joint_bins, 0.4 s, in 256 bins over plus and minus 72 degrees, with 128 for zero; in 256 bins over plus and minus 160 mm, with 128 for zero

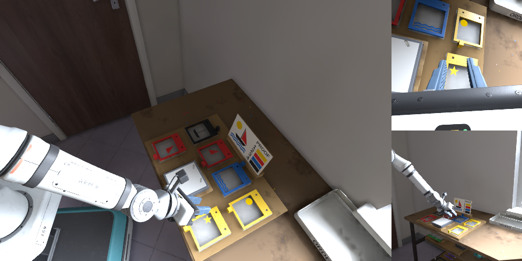R joints 6 29 115 -67 -14 23, 682 -16 899, 67 15 -73, 54 -77 34, 33. Torso joints 437. Base. Camera 657 -212 1548, 3 59 -81, 100 -5 0

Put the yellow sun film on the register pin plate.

134 142 121 134 107 147 77 128 128 128 128
